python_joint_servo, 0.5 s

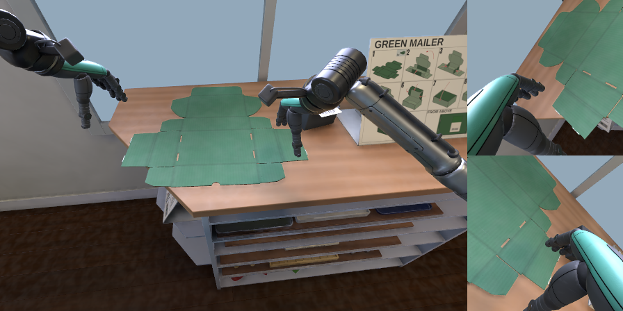R joints 53 39 -45 112 39 -90 38, 519 -136 122, -3 -6 -100, 98 17 -4, 96, tips 15 -12 123, 21 106 124, 4 106 125, -13 107 122, -28 104 102. L joints 51 54 -26 103 61 -85 8, 542 297 184, -2 6 -100, -95 31 4, 96, tips 15 12 123, 21 -106 124, 4 -106 125, -12 -107 122, -28 -104 102. Torso joints 289. Base. Head 0 42. Camera 118 0 475, 69 0 -73, 0 -100 0
right.servo_j([0.930, 0.679, -0.782, 1.951, 0.686, -1.576, 0.666])
right.gripper.move(0.096)
right.move_thumb(0.015, -0.012, 0.123)
right.move_index(0.021, 0.106, 0.124)
right.move_middle(0.004, 0.106, 0.125)
right.move_ring(-0.013, 0.107, 0.122)
right.move_little(-0.028, 0.104, 0.102)
left.servo_j([0.889, 0.951, -0.456, 1.791, 1.069, -1.478, 0.148])
left.gripper.move(0.096)
left.move_thumb(0.015, 0.012, 0.123)
left.move_index(0.021, -0.106, 0.124)
left.move_middle(0.004, -0.106, 0.125)
left.move_ring(-0.012, -0.107, 0.122)
left.move_little(-0.028, -0.104, 0.102)
torso.move(0.289)
base.move(0.000, 0.000, 0.000)
head.move(-0.001, 0.733)

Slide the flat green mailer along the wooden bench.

right.servo_j([1.032, 0.550, -0.823, 1.414, 0.761, -1.287, 0.208])
left.servo_j([0.980, 0.725, -0.585, 1.272, 1.109, -1.290, -0.471])
head.move(-0.002, 0.731)
